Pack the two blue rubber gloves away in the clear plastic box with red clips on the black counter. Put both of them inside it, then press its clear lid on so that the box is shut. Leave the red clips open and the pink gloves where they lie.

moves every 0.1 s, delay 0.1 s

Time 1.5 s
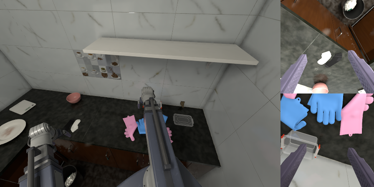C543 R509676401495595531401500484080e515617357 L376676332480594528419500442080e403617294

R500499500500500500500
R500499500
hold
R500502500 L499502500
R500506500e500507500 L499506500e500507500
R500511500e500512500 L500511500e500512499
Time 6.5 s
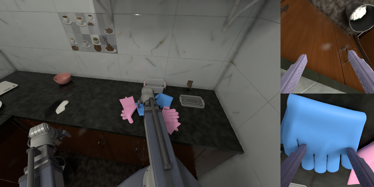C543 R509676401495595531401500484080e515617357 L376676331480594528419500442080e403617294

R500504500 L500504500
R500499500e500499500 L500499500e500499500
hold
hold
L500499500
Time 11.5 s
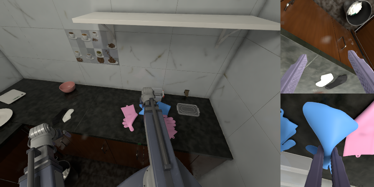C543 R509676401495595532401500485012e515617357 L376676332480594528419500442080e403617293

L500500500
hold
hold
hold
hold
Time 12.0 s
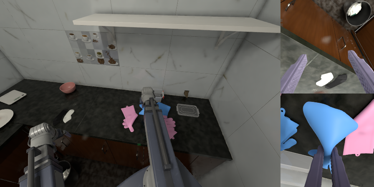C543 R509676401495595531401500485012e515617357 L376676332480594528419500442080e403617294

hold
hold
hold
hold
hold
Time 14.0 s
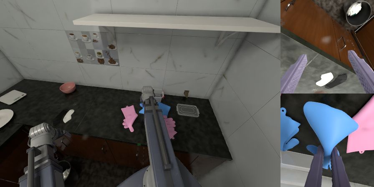C543 R511676405497595531400499493012e515617359 L376676332480594528419500442080e403617294

R511498527502521502500
R511498527502522502500
R511498526501522502500
R511498525501522502500
R511499525501522502500
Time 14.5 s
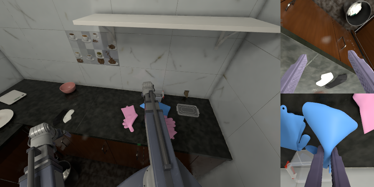C543 R516676418505594533404495528012e515617371 L376676332480594528419500442080e403617294

R511498524502521502500
R511498524502521503500
R511499523502521503500
R511499524501522502500
R511499524501522502500
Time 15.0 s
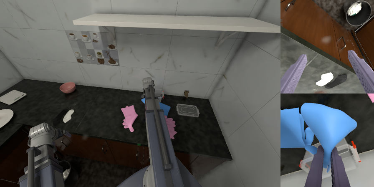C543 R522676431514594532423490563012e515617386 L376676332480594528419500442080e403617294

R510499523501522502500
R511499523501522502500
R510499523501522503500
R511499523502522503500
R510499523502522502500
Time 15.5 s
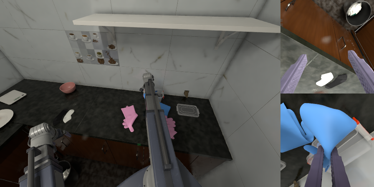C543 R527676442520594528448486584012e516617398 L376676332480594528419500442080e403617294

R510499524501522502500
R510500525501521502500
R511500525501521503500
R512499525502522503500
R511499525502521502500
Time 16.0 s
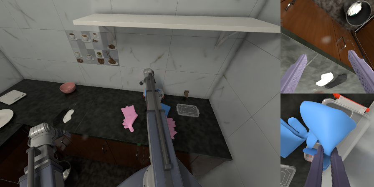C543 R532676454525595521482483597012e517617414 L376676332480594528419500442080e403617294

R509499521501518502500
R507499516501513501500
R504499508501508501500
R501499502500503500500
hold
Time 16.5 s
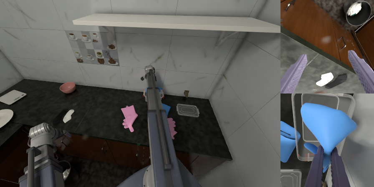C543 R536676462527595517505481598012e519617426 L376676332480594528419500442080e403617293

hold
hold
hold
hold
hold
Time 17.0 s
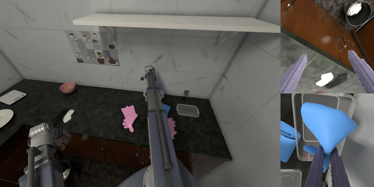C543 R536676462527595517505482598012e519617427 L376676332480594528419500442080e403617294

hold
hold
hold
hold
hold
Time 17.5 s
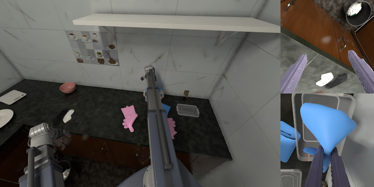C543 R536676462527595517505482598012e519617427 L376676332480594528419500442080e403617294

hold
hold
hold
R500502499e500504500 L499503499e500504500
R500509499e500510500 L499509499e500510500
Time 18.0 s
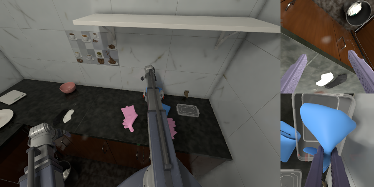C543 R536676462527595517505481598012e519617427 L376676332480594528419500442080e403617294

R500517500e501518500 L500518499e500518500
R499524500e502523501 L500525500e499523502
R499530500e503525502 L500530500e498525504
R500530499e503525502 L500530500e498525503
R500529499e502524501 L500529499e499524501
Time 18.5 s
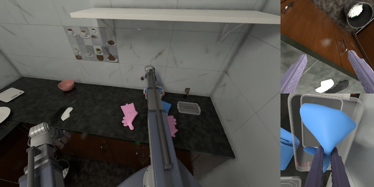C543 R536677462526595516505482598012e520615427 L376676332481594527419500442080e403615294

R500528499e501524500 L500529499e499524500
R500528499e501524500 L499529499e499524501
R500529500e501524501 L499529499e499524501
R500528500e501525500 L500529499e500525500
R499524499e499524499 L500525500e502524498
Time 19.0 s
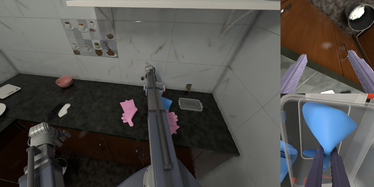C543 R536677462526595516505482598012e520615427 L376676331481595526419500442080e402615294

R499517499e497520498 L500518500e502520497
hold
hold
R500498499
hold
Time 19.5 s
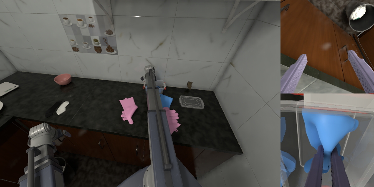C543 R536676462527595517505481598012e519617427 L376676332480594528419500442080e403617294

hold
hold
R500499500500500500532
hold
hold
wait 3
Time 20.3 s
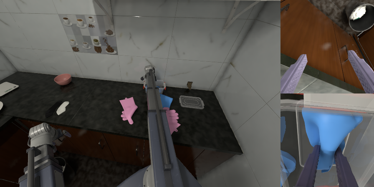C543 R536676462527595517505481598032e519617427 L376676332480594528419500442080e403617294

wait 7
R499499499
hold
hold
R500499499
hold
R500497499 L500497499
R500491499e501492500 L500491499e500492500
R500482500e501484500 L500483499e500484500
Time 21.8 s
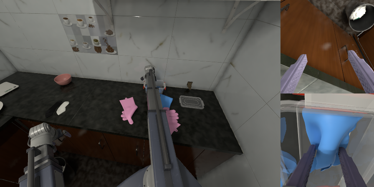C543 R536676462527595517505482598044e519617426 L376676332480594528419500442080e403617294

R500474500e499478499 L500475500e501478499
R500468500e498475498 L500469500e502475497
R500468499e497475497 L500468500e502475497
R500468499e498475498 L500468499e502475497
R500469499e500476499 L499470499e500476499
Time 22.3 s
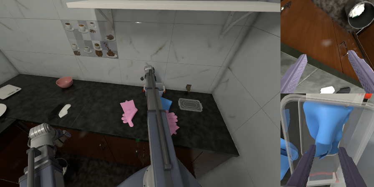C543 R536676462528594517504481598044e519617426 L376675332480594529419500442080e403617293

R500470499e500476500 L499471499e500476500
R500474499e502476501 L500475500e498476502
R500482500e503482502 L500482500e498482503
R500491500
hold
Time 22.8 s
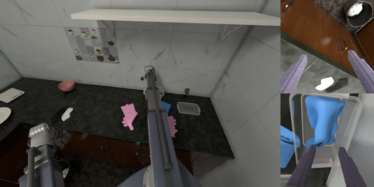C543 R536676462527595517505481598044e519617426 L376676332480594528419500442080e403617294

hold
L500499499
hold
R499498499500500500536
R502498494500496500500
R505498488499491499500
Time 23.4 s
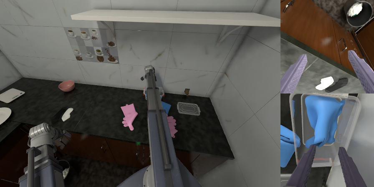C543 R536676462527595517505481598044e519617426 L376676332480594528419500442080e403617293

R508498480498486498500
R510498476498483497500
R511498474498481497500
R512499474498481497500
R511499474497481497500
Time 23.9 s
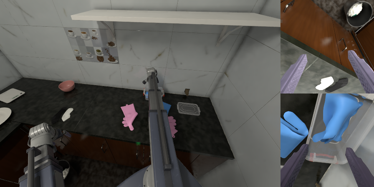C543 R540676453526594520481484597077e523617415 L376676332480594528419500442080e403617294

R511499474497481497500
R510499474498481497500
R511499474498481497500
R510499475498481497500
R510499475497481497500
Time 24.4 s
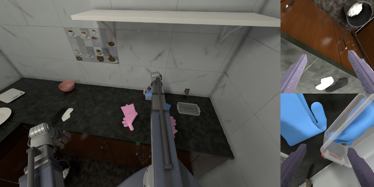C543 R545676440523594524450490586080e529617400 L376676332480594528419500442080e403617294

R510499474497480497500
R511499474498480497500
R511499474498481497500
R511500474497482497500
R509500478498484497500
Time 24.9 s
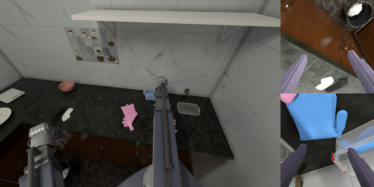C543 R551676428519594528424496565080e536617386 L376676332480594528419500442080e403617294

R507500483498488498500
R503499490499493499500
hold
R500499499
hold
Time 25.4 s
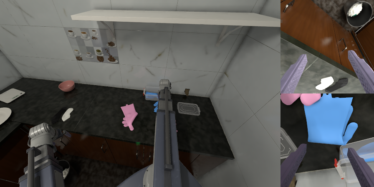C543 R553676421517594528414500551080e539617378 L376676332480594528419500442080e403617294

hold
R500501500 L499501500
R499506500e500507500 L499507500e500507500
R499514500e500515499 L500515500e500515500
R499523499e500521501 L500523499e499521501
R500529499e502524502 L500529499e498524502
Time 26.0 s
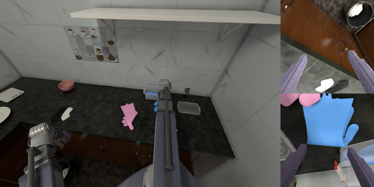C543 R553676421517594528414500551080e539616379 L376676332480594528419500442080e403616294

R500530500e502525503 L499530500e498525503
R500530500e501525502 L500530500e498525503
R500529500e501524501 L500530500e499524501
R500529499e500524500 L500529499e500524500
R499526500e499524499 L500527499e500524499
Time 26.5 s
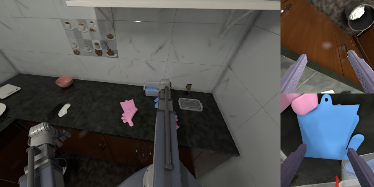C543 R554676421516595527414500551080e540615379 L376676332481595526419500442080e402615294

R499521500e498523496 L500521499e502523497
Re498514497 L499512500e502514498
R500503499 Le500505499
hold
hold
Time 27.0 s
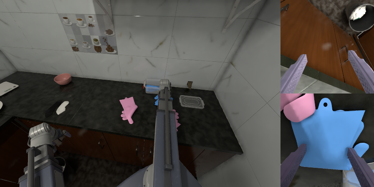C543 R553676421517594528414500551080e539617379 L376676332480594528419500442080e403617294

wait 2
L500500500
R500500500 L500501500
R500502500 L500502500
R500503500 L500503499
R499503500 L500503499
R499503500 L500504500
R499504499 L499504500
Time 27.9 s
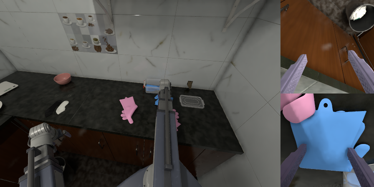C543 R553676421517594528414500551080e539617379 L376676332480594528419500442080e403617294

R500504499 L499505500
R500504500 L500505499
R500504500 L500505500
R500504500 L500504500
R500499500e500499500 L500498501e500499500
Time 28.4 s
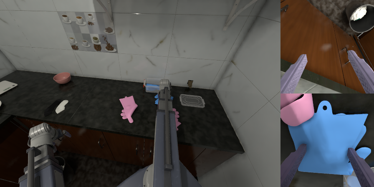C543 R553676421517594529414500551080e539617379 L376676332480594528419500442080e403617294

hold
hold
hold
hold
R500499500500500500490
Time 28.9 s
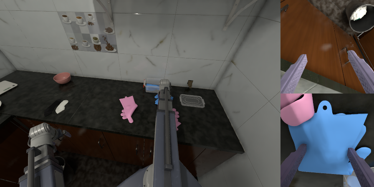C543 R553676421517594528414500551080e539617379 L376676332480594528419500442080e403617294

R500499500500500500490
R500499500500500500490
hold
R500500500500500500490
R500500500500500500490
R500500500500500500490
R500500500500500500490
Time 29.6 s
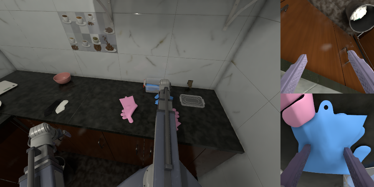C543 R553676421517594528414500551061e539617378 L376676332480594528419500442080e403617294

R500500500500500500490
R500500500500500500490
R500500500500500500490
R500500500500500500490
R500500500500500500490
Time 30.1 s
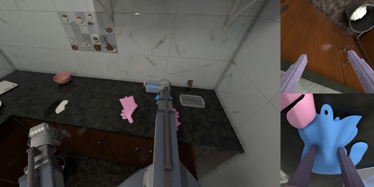C543 R553676421517594528414500551040e539617378 L376676332480594528419500442080e403617294

R500500500500500500490
R500500500500500500490
R500500500500500500490
R500500500500500500490
R500500500500500500493
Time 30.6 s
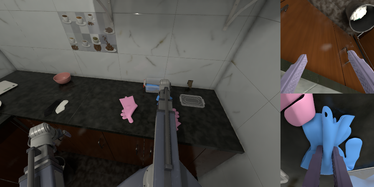C543 R553676421517594528414500551014e539617378 L376676332480594528419500442080e403617294

R500500500500500500493
R500500500500500500494
R500500500500500500494
R499500500500500500494
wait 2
R500499500
R500496500e501497500 L500496500e500497500
R500490500e501491501 L500490500e500491500
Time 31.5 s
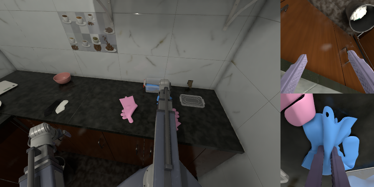C543 R553676421517594528414500551012e539617378 L376676332480594528419500442080e403617294

R499482500e501483501 L500482500e500483500
R499475500e500478499 L499475499e501478499
R499469500e499475497 L499469499e502475497
R500467500e499475496 L499467499e502475496
R500469499e500475498 L500469500e501475498
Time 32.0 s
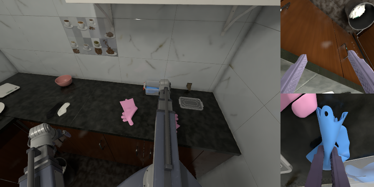C543 R553676421518594529414500551012e539618378 L376675332480594529419500442080e403618293

R500469499e500476499 L500470500e500476500
R500469500e500476499 L500470500e500476500
R500470500e501476500 L500471499e500476500
R499470500e500476500 L500470499e500476500
R499470499e500476499 L500470500e500476500
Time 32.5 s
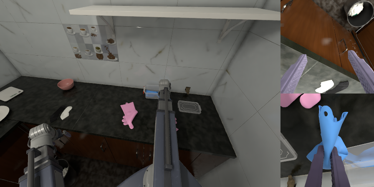C543 R553676421518594530414500551012e539618378 L376675332479594529419500442080e403618293

R499471499e501476500 L499472500e500476501
R500476500e502476503 L499476500e498476503
R500483500e503483503 L499484499e498483502
hold
L500499500
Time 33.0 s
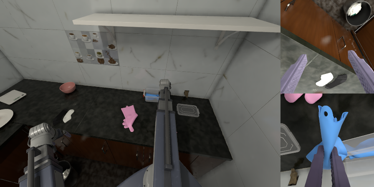C543 R553676421517594528414500551012e539617378 L376676331480594528419500442080e403617294

hold
hold
hold
hold
hold
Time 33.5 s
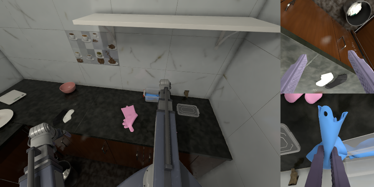C543 R553676421517594528414500551012e539617378 L376676332480594528419500442080e403617294

hold
hold
hold
hold
hold
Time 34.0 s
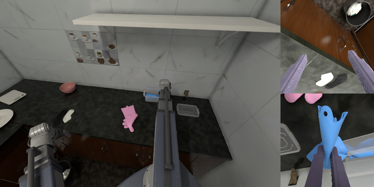C543 R553676421517594528414500551012e539617378 L376676332480594528419500442080e403617294

hold
hold
hold
R499499501500501501500
R497499506501504501500
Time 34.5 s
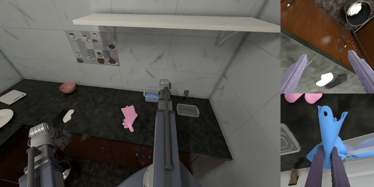C543 R553676421517594528414500551012e539617378 L376676332480594528419500442080e403617294

R494499512501509502500
R491498519502514502500
R488498523502518503500
R487498525503519503500
R488498526503520503500
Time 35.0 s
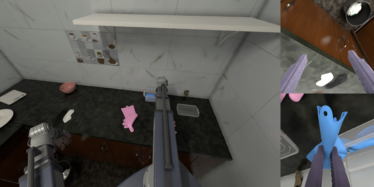C543 R550676429519594527426496567012e536617386 L376676332480594528419500442080e403617294

R488498525503520503500
R488499525503520503500
R488499524503520503500
R488499525503520503500
R488499524503520503500
